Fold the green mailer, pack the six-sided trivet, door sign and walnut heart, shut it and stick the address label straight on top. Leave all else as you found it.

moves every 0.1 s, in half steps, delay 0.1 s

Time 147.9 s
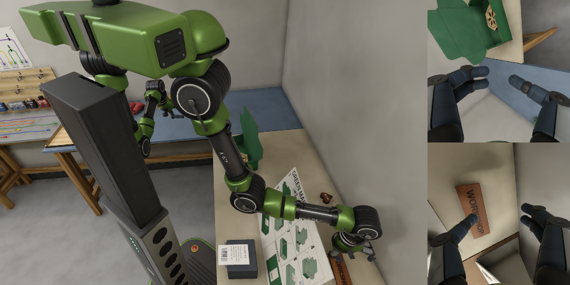C540 R601727350542591501590458493076t500453646i512546647m488546647e511659373 L441685534573568505434569529030t500524630i512477630m488477630e399663445

R508532497499498526500
R511544496498498536500
R505548497498498538500
R494546498500500537500
R480542498499500534500
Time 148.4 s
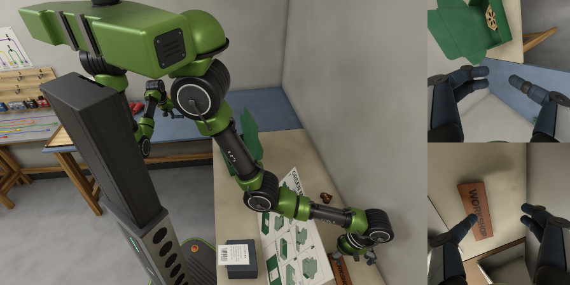C540 R602734350526596501596474494076t500453646i512546647m488546647e524654370 L441685534573568505434569529030t500524630i512477630m488477630e399663445

R467536498501500530500
R463536500499500526500
R466538499500500521500
R472540499500500518500
R480528501
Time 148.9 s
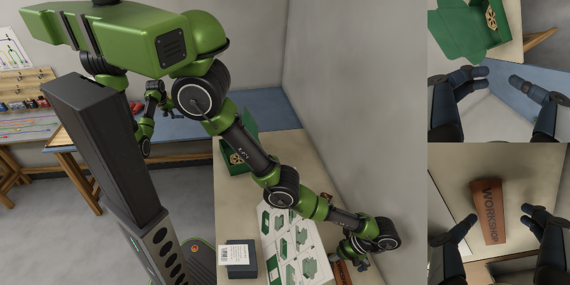C540 R597743349505600500600495494076t500453646i512546647m488546647e537647367 L441685534573568505434569529030t500524630i512477630m488477630e399663445

R489514501
hold
Rt500504500i500496500m500496500
Rt500512500i500488500m500488500
hold
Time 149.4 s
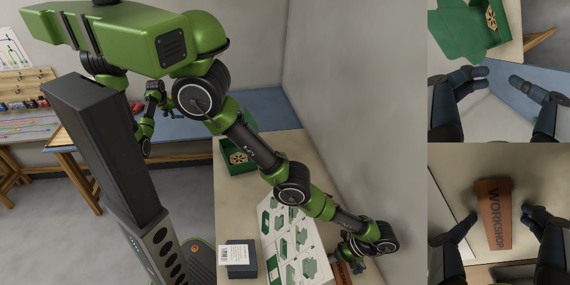C540 R595746349500600500600500494075t500454646i512546647m488546647e542643366 L441685534573568505434569529030t500524630i512477630m488477630e399663445

Rt500512500i500488500m500488500
Rt500501500i500499500m500499500
Rt500507499i500495499m500495499
Rt500513497i500490498m500490498
Rt500517496i500487498m500487498
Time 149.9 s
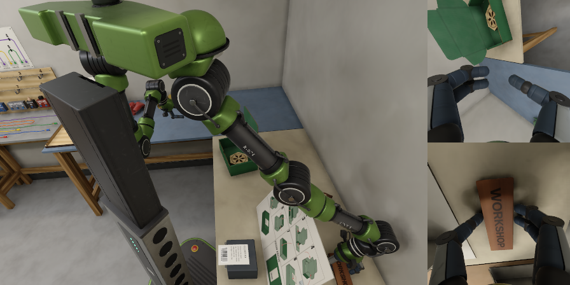C540 R594746349500600500600500494053t500465646i512534647m488534647e542642366 L441685534573568505434569529030t500524630i512477630m488477630e399663445

hold
Rt500515497i500487498m500487498
hold
Rm500488498
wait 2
R506484500501500496500
R514468499501500490500
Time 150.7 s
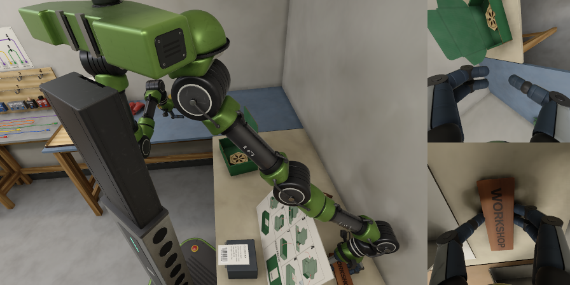C540 R595746349501600500600499494047t500468645i512532646m488532646e542643366 L441685534573568505434569529030t500524630i512477630m488477630e399663445

R523456499499500483500
R527452500500500479500
R530452502500500476500
R531454501500500473500
R524452497502500467500
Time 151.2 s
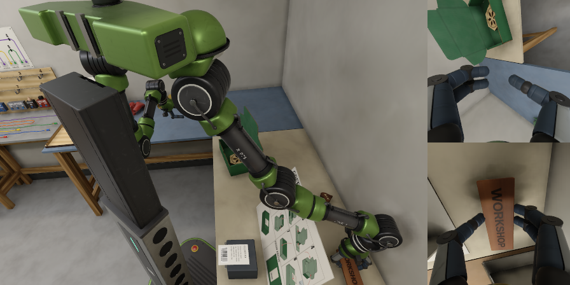C540 R601738349513599500599487494047t500468645i512532646m488532646e533649368 L441685534573568505434569529030t500524630i512477630m488477630e399663445

R514446496502502462500
R501430498501500456500
R495416506497496455500
R490406520489490458500
R488400535482482463500
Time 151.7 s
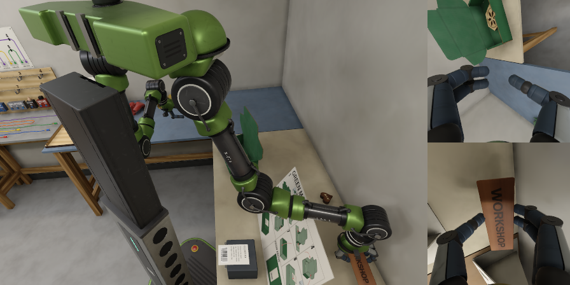C540 R604725350540591501591460495047t500468645i512532646m488532646e517657372 L441685533573568505434569529030t500524630i512477630m488477630e399663445

R488402550477478469500
R488404559473474473500
R487408566470472476500
R486408570470472476500
R485410575472470478500
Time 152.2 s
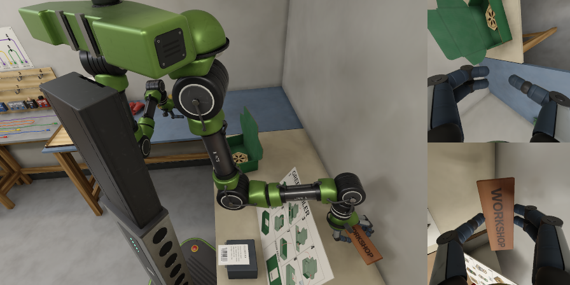C540 R602705361559580494580443518047t500468645i512532646m488532646e500662379 L441685534573568505434569529030t500524630i512477630m488477630e399663445

R484410576473468479500
R484410576475466480500
R482412575476466482500
R481416574478464483500
R478418571478462486500
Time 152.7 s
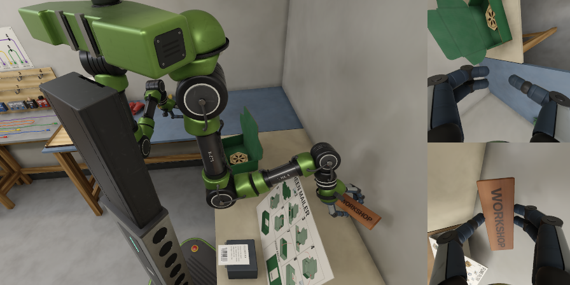C540 R599686377571570495563438547047t500468645i512532646m488532646e489663381 L441685534573568505434569529030t500524630i512477630m488477630e399663445

R475422568478460486500
R474426565478460489500
R471432563480460490500
R468434560478460491500
R464440559478460491500
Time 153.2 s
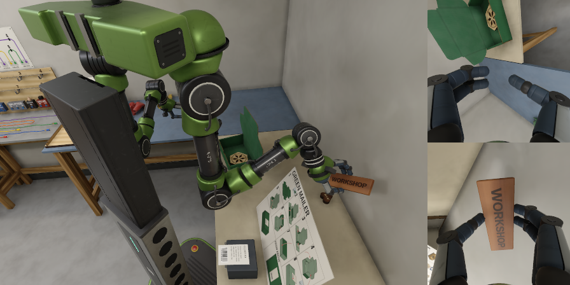C540 R594670391577563506541443571047t500468645i512532646m488532646e484663381 L441685534573568505434569529030t500524630i512477630m488477630e399663445

R463444558478460494500
R460452558477460496500
R457456558477460499500
R453464557477458499500
R450472557477458499500
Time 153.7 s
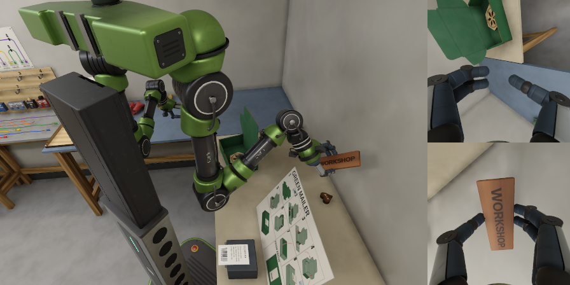C540 R586660404576563518516456588047t500468645i512532646m488532646e481663379 L441685534573568505434569529030t500524630i512477630m488477630e399663445

R446482556477458501500
R443490556476460503500
R439500561478460504500
R435514562478460507500
R430526561479460508500
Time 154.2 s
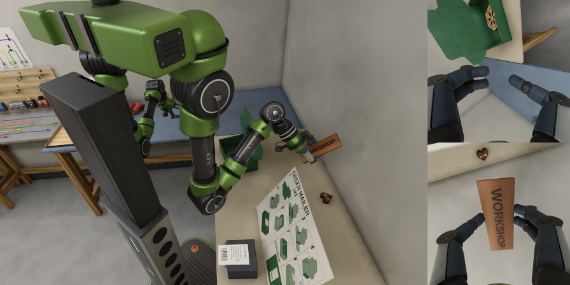C540 R574657417568568528489472595047t500468645i512532646m488532646e478663376 L441685534573568505434569529030t500524630i512477630m488477630e399663445

R426534560479460508500
R421540556479460508500
R420546552478458507500
R419550546478458507500
R419552541478458507500
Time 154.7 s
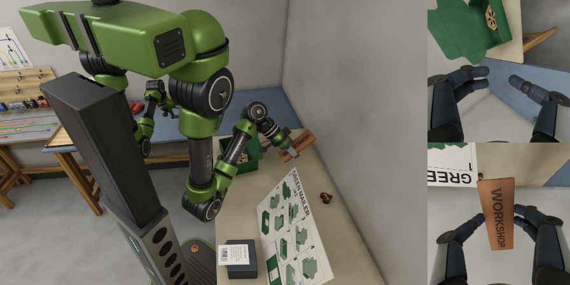C540 R558665429555577534463486592047t500468645i512532646m488532646e474662368 L441685534573568505434569529030t500524630i512477630m488477630e399663445

R419552535479460506500
R420552531478460504500
R422554525478460504500
R423554521478458504500
R427554516478458504500
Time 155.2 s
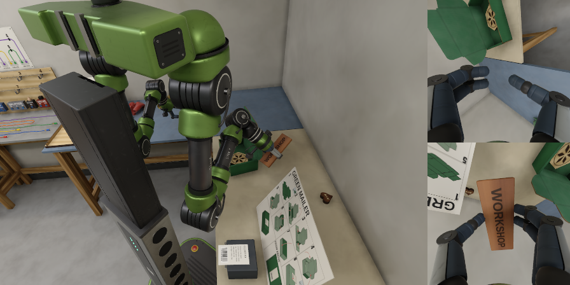C540 R541677437542584534438499579047t500468645i512532646m488532646e474660358 L441685534573568505434569529030t500524630i512477630m488477630e399663445

R430554513476460503500
R434556514476460503500
R439556518476460503500
R443554532476460506500
R445550550478460507500
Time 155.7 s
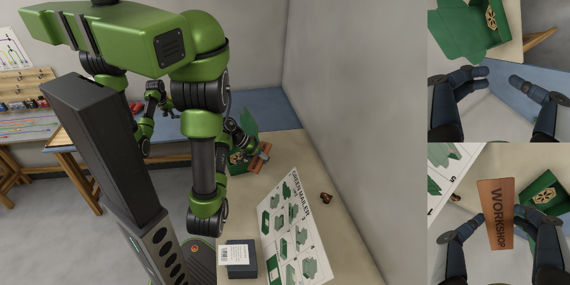C540 R527689440531590529418510557047t500468645i512532646m488532646e479658351 L441685534573568505434569529030t500524630i512477630m488477630e399663445

R445546572479460511500
R443544586481460513500
R444540597481460513500
R444538606481458513500
R446534613481460513500
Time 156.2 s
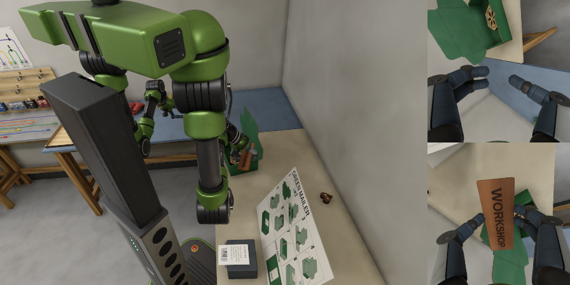C540 R515699456517596522405510530047t500468645i512532646m488532646e484661362 L441685534573568505434569529030t500524630i512477630m488477630e399663445

R449534615481460513500
R458538617479462511500
R471546618478464510500
R488554617479466508500
R503560615483466507500
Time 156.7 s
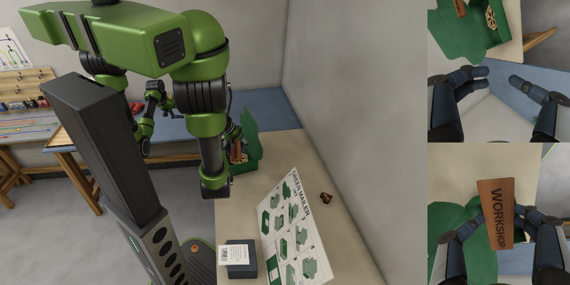C540 R506708481505599509400505501047t500468645i512532646m488532646e485663387 L441685534573568505434569529030t500524630i512477630m488477630e399663445

R518564609486468507500
R529562600490470505500
R526544568495480503500
R515522534
hold
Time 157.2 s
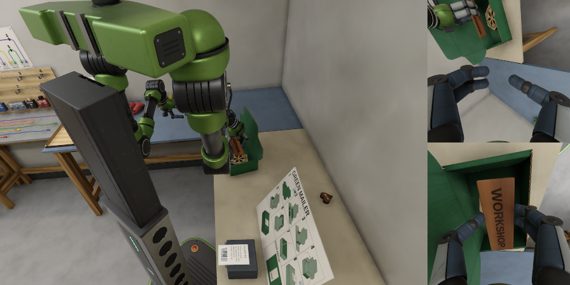C540 R509720501500600499402500481047t500468645i512532646m488532646e487659410 L441685534573568505434569529030t500524630i512477630m488477630e399663445

hold
hold
hold
hold
hold
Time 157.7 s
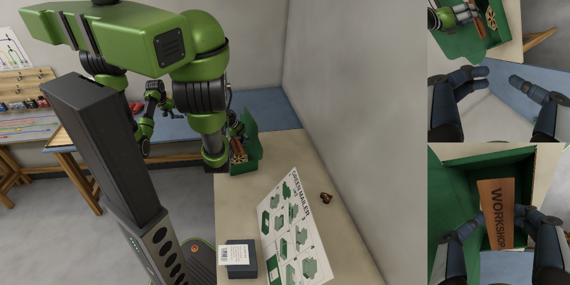C540 R509720502500600500402500480047t500468645i512532646m488532646e487658412 L441685534573568505434569529030t500524630i512477630m488477630e399663445

R503500497
hold
hold
hold
hold
R504530498
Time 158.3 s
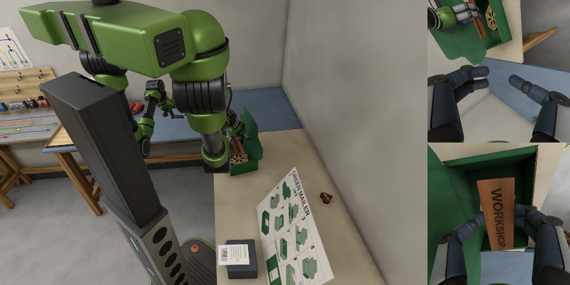C540 R510720502500600500402500480047t500468645i512532646m488532646e487658412 L441685534573568505434569529030t500524630i512477630m488477630e399663445

R508560499
R508584497
R505588497
R501574496
R500556497
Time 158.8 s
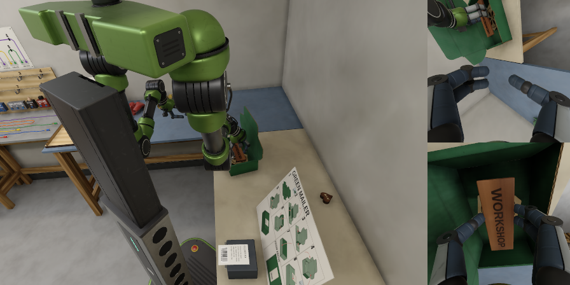C540 R511734502500600500402500480047t500468645i512532646m488532646e487657414 L441685534573568505434569529030t500524630i512477630m488477630e399663445

R500540497
R500534497
R498522496
hold
R500502497t500514497i500487497m500487497
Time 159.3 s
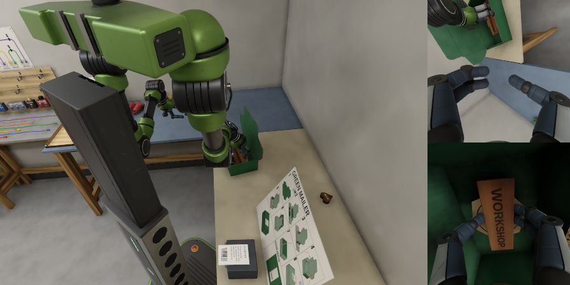C540 R511742501500600500402500480047t500468645i512532646m488532646e488656417 L441685534573568505434569529030t500524630i512477630m488477630e399663445

hold
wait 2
Rt500507499i500494499m500493499
Rt500501500i500500501m500500501
Rt500499500i500502500m500502500
Rt500498500i500503500m500503500
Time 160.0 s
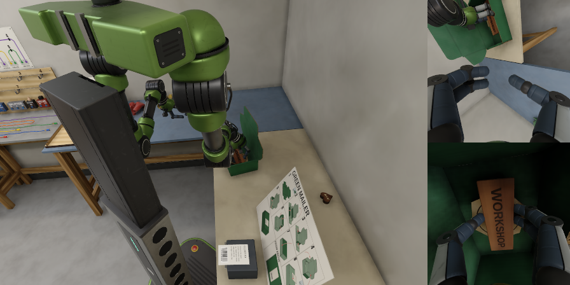C540 R511742501500600500402500480049t500467645i512533647m488533647e488656417 L441685534573568505434569529030t500524630i512477630m488477630e399663445

Rt500496500i500504500m500504500
Rt500494500i500505500m500505500
hold
hold
hold
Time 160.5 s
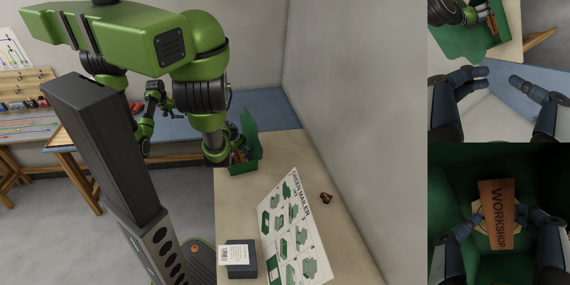C540 R511742501500600500402500480061t500461645i512538647m488538647e488656417 L441685534573568505434569529030t500524630i512477630m488477630e399663445

hold
R500480497
R501448498
R501418498
R500402497
R496396486t500492500i500508500m500508500
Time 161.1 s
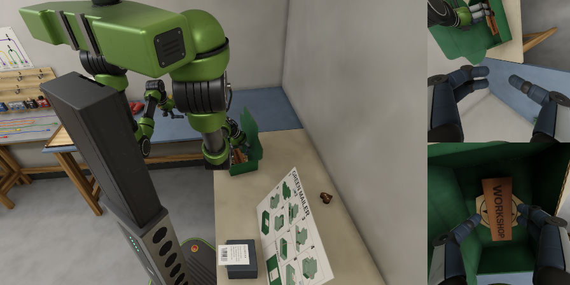C540 R511734502500600500402500480061t500460645i512539647m488539647e488657414 L441685534573568505434569529030t500524630i512477630m488477630e399663445

R489394464500504500500t500490500i500510500m500510500
R489404434503510500500
R495420405508520499500
R507438386513530498500
R516452373514538496500
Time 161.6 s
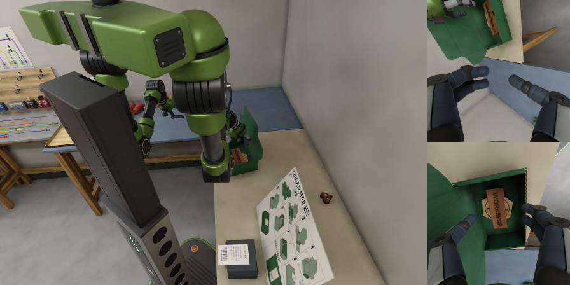C540 R510714491501600504401501487080t500451645i512548647m488548647e486661403 L441685534573568505434569529030t500524630i512477630m488477630e399663445

R521460370512540495500
R526466371511542494500
R531470380510544495500
R537478394507546495500
R548488415501546498500
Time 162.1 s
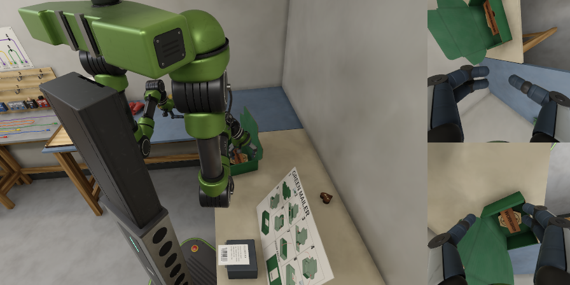C540 R515706466506599512401504517081t500451645i512548647m488548647e485663379 L441685534573568505434569529030t500524630i512477630m488477630e399663445

R562500435496546502500
R578508454493546505500
R588512463492546506500
R597514465492546506500
R601514464493544505500
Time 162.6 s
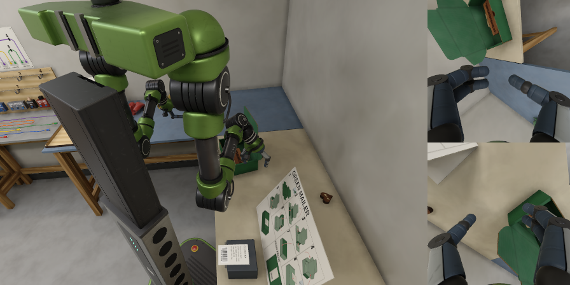C540 R530707454507599507412503548081t500451645i512548647m488548647e484663376 L441685534573568505434569529030t500524630i512477630m488477630e399663445

R607516463495544506500
R612518463495544506500
R618522465496546505500
R621528471497544503500
R622536477498544499500
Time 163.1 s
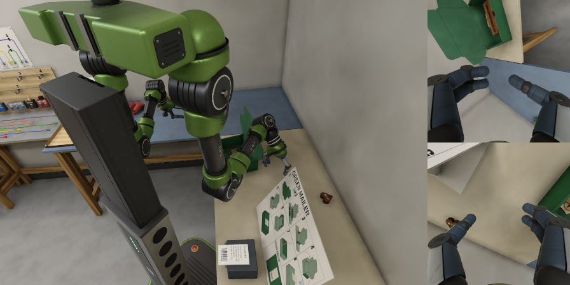C540 R553711447503600502432501573081t500451645i512548647m488548647e489663387 L441685534573568505434569529030t500524630i512477630m488477630e399663445

R621544481500542497500
R619548482500542494500
R618550481501540493500
R616550480502540491500
R615552478504540490500
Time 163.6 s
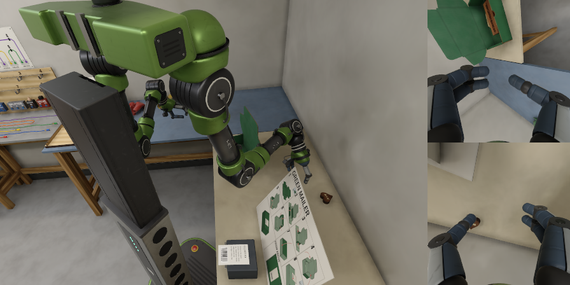C540 R579721444505600501457502590081t500451645i512548647m488548647e504660399 L441685534573568505434569529030t500524630i512477630m488477630e399663445

R616552477502540489500
R614552473503540487500
R593540476504532490500
R557524484502520491500
R524508491501510496500
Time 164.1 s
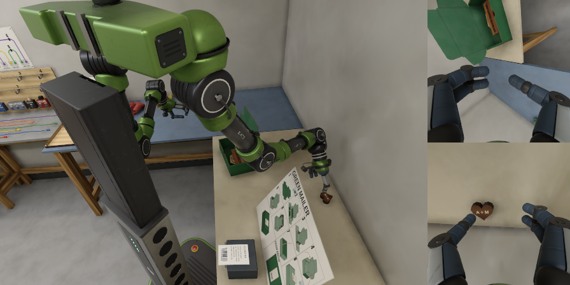C540 R602731439512599500483502599081t500451645i512548647m488548647e523651408 L441685534573568505434569529030t500524630i512477630m488477630e399663445

hold
hold
hold
hold
hold
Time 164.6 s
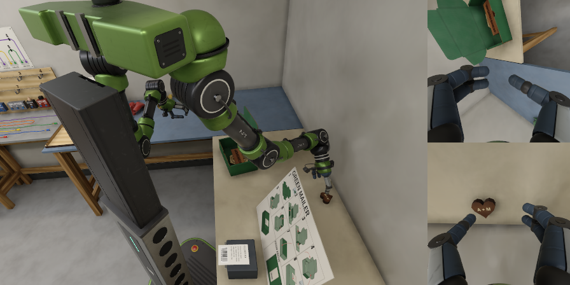C540 R604732439514599500486502599081t500451645i512548647m488548647e526649409 L441685534573568505434569529030t500524630i512477630m488477630e399663445

hold
R497498500
R497498500
hold
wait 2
R503510487502502501500
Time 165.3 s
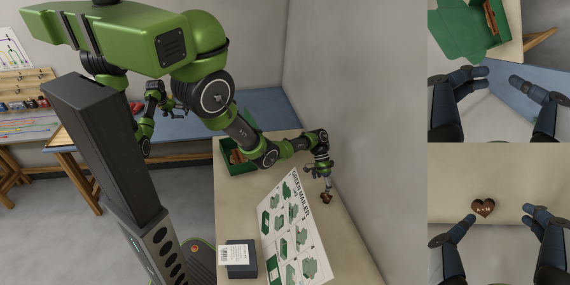C540 R604732439514599500486502599081t500451645i512548647m488548647e526649409 L441685534573568505434569529030t500524630i512477630m488477630e399663445

R510522477
R513532467503504503500
R515534462
R513536461502502504500
R510536464502500504500
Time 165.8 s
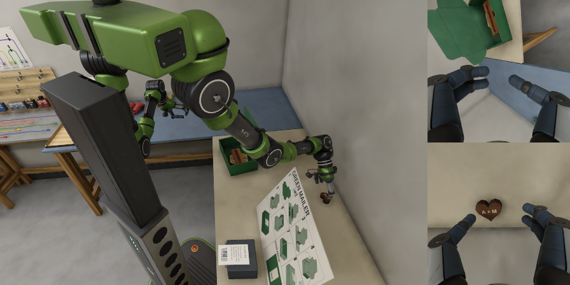C540 R606738434512599501488500599081t500451645i512548647m488548647e529648409 L441685534573568505434569529030t500524630i512477630m488477630e399663445

R507540471503500503500
R503542476
R502530486
hold
hold
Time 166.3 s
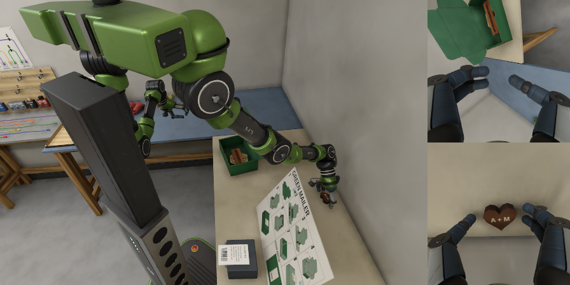C540 R608745429511599503488499599081t500451645i512548647m488548647e535644409 L441685534573568505434569529030t500524630i512477630m488477630e399663445

Rt500505500i500496500m500496500
R496498499t500513500i500488500m500488500
hold
Rt500512500i500488500m500488500
Rt500510500i500488500m500489500
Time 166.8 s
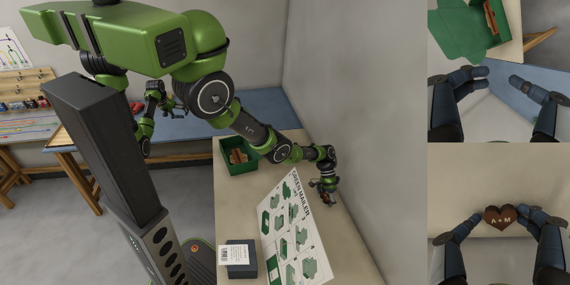C540 R608746429511599503488499599060t500462645i512539647m488538647e536643409 L441685534573568505434569529030t500524630i512477630m488477630e399663445

Rt500504500i500497500m500497500
Rt500509499i500493499m500494499
Rt500514497i500489498m500491498
Rt500515496i500488497
Rt500516496i500485497m500488498
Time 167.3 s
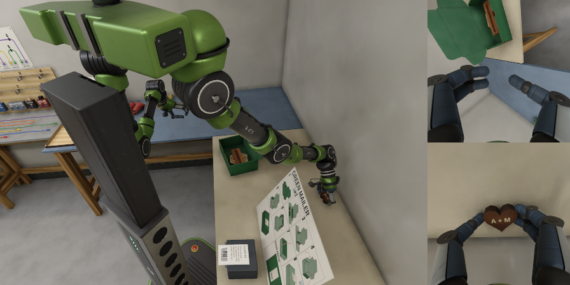C540 R608746429511599503488499599048t500468645i512534647m488532646e536643409 L441685534573568505434569529030t500524630i512477630m488477630e399663445

hold
Ri500484497
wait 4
R497496497
hold
hold
hold
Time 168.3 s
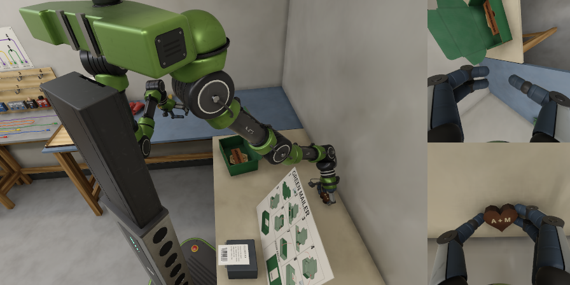C540 R608746429511599503488499599047t500469645i512534647m488531647e536643409 L441685534573568505434569529030t500524630i512477630m488477630e399663445

hold
R495482506
R491466513
R486456522
R483456528
R481458534500500497500
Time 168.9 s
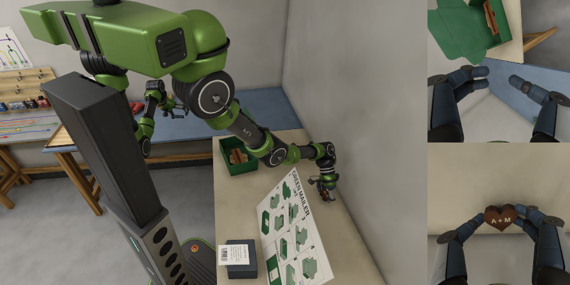C540 R607742431511599502488499599047t500469645i512534647m488531647e532646408 L441685534573568505434569529030t500524630i512477630m488477630e399663445

R477460536500496497500
R460458534499486502500
R437456530498472506500
R417452528496462507500
R403448529496458507500
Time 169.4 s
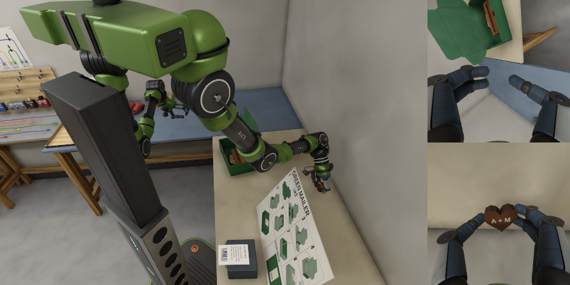C540 R600733438510599502481500598047t500469645i512534647m488531647e523651407 L441685534573568505434569529030t500524630i512477630m488477630e399663445

R396442528496458507500
R393440528496458505500
R390440528497460503500
R390440526499462502500
R390440523498464499500
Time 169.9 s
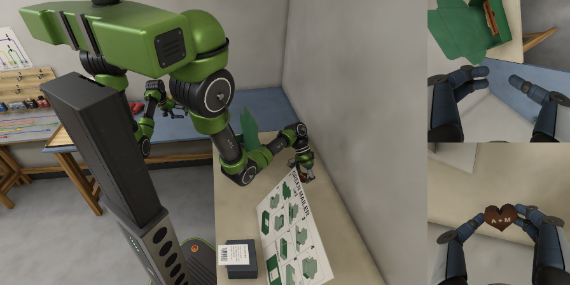C540 R579722444506600502453501588047t500469645i512534647m488531647e504659399 L441685534573568505434569529030t500524630i512477630m488477630e399663445

R388438521500466497500
R386438517502470494500
R388436516505472494500
R388436516508474491500
R389438517511474491500
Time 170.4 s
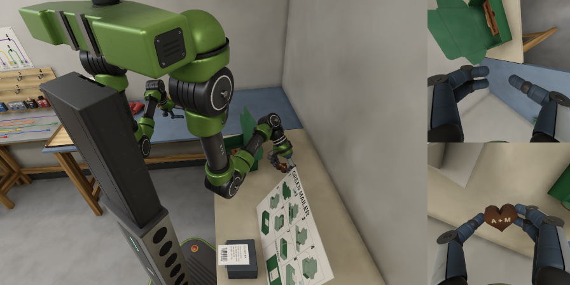C540 R556709448509600504434503575047t500469645i512534647m488531647e490663389 L441685534573568505434569529030t500524630i512477630m488477630e399663445

R389438517513476488500
R389442520515476489500
R393456534516476490500
R398476552515476495500
R414504574511476496500
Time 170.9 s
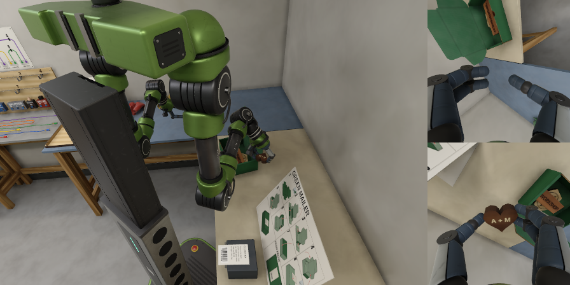C540 R533697453515598515422503562047t500469645i512534647m488531647e483663376 L441685534573568505434569529030t500524630i512477630m488477630e399663445

R429528590506480500500
R444546600500482503500
R453554605498484506500
R459558605495486506500
R463560603493488508500
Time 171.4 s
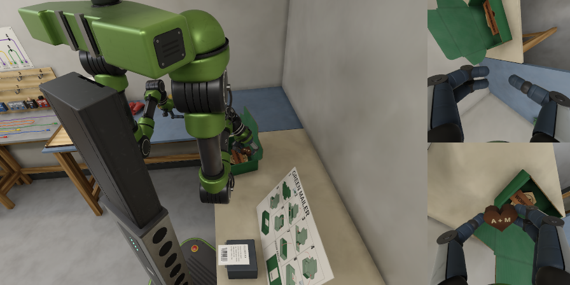C540 R518702471513597520413501550047t500469645i512534647m488531647e485663384 L441685534573568505434569529030t500524630i512477630m488477630e399663445

R466562603493490508500
R471562602491492508500
R474562605489494509500
R478566601488494511500
R485588572491496508500
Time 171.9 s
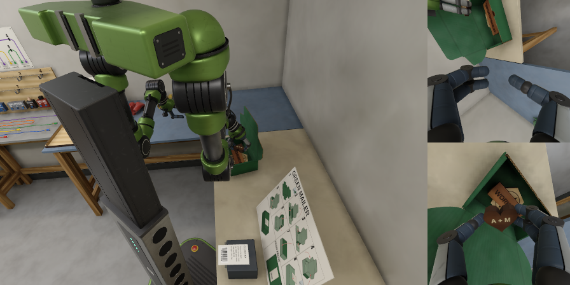C540 R511715493507599514410500544047t500469645i512534647m488531647e486660407 L441685534573568505434569529030t500524630i512477630m488477630e399663445

R492606536
R496596507
R498570496502500501500
R500546494
R500536494
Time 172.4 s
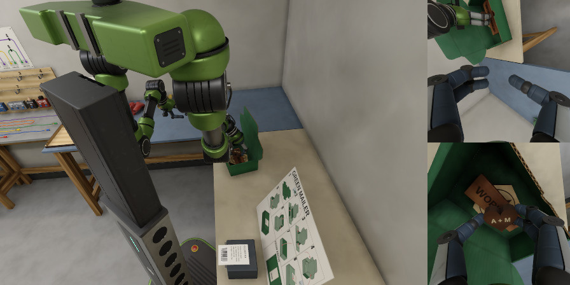C540 R509734503504599510409499542047t500469645i512534647m488531647e487654421 L441685534573568505434569529030t500524630i512477630m488477630e399663445

R500524497
hold
R501502498
hold
hold
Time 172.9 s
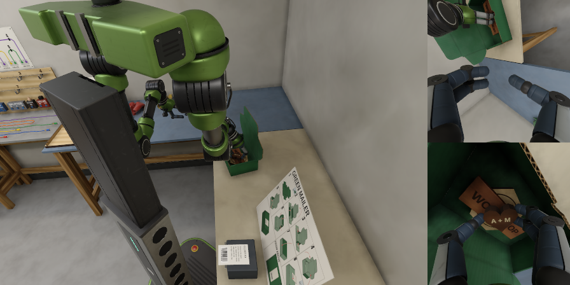C540 R509739503503599510409499542047t500469645i512534647m488531647e487653423 L441685534573568505434569529030t500524630i512477630m488477630e399663445

hold
R500498497
hold
R501500498
hold
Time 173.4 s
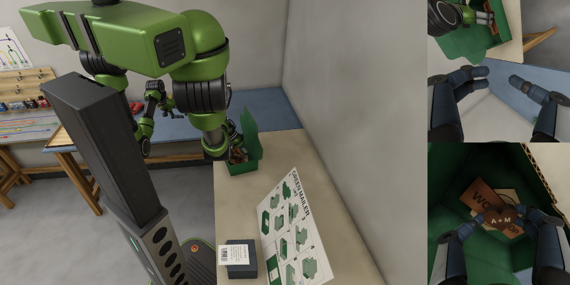C540 R509739502503599510409499542047t500469645i512534647m488531647e487653423 L441685534573568505434569529030t500524630i512477630m488477630e399663445

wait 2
Rt500511498i500488498m500492499
Rt500504499i500496499m500497499
Rt500499500i500501500m500501500
Rt500498500i500502500m500502500
Rt500497500i500503500m500503500
Rt500496500i500504500m500504500
